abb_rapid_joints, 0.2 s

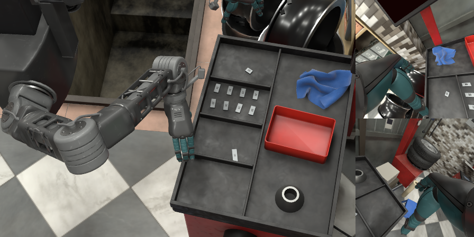R joints 132 31 -126 117 98 -97 147, 454 -196 284, 0 0 -100, 26 -97 0, 96, tips 15 -12 123, 21 106 124, 4 106 125, -13 107 122. L joints 57 49 -45 112 40 -98 61, 574 263 258, 1 0 -100, -94 -34 0, 96, tips 15 12 123, 21 -106 124, 4 -106 125, -13 -107 122. Torso joints 336. Base. Camera 649 -930 1755, -14 47 -87, 99 13 -9
T_ROB_R: MoveAbsJ [132.3,31.1,-126.0,117.3,97.8,-97.1,146.8], vmax, fine, tool0;
T_ROB_R: g_MoveTo 96.0;
T_ROB_R: Set_thumb [14.9,-12.0,123.1];
T_ROB_R: Set_index [21.1,105.6,124.3];
T_ROB_R: Set_middle [3.9,106.3,125.3];
T_ROB_R: Set_ring [-12.6,106.7,121.6];
T_ROB_L: MoveAbsJ [56.6,48.6,-45.0,111.8,40.3,-98.4,60.8], vmax, fine, tool0;
T_ROB_L: g_MoveTo 96.0;
T_ROB_L: Set_thumb [15.0,12.0,123.1];
T_ROB_L: Set_index [21.1,-105.6,124.2];
T_ROB_L: Set_middle [4.0,-106.2,125.3];
T_ROB_L: Set_ring [-12.6,-106.9,121.5];
Set_torso [335.7];
Set_base [0.0,0.0,0.0];

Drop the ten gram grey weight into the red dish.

! wait
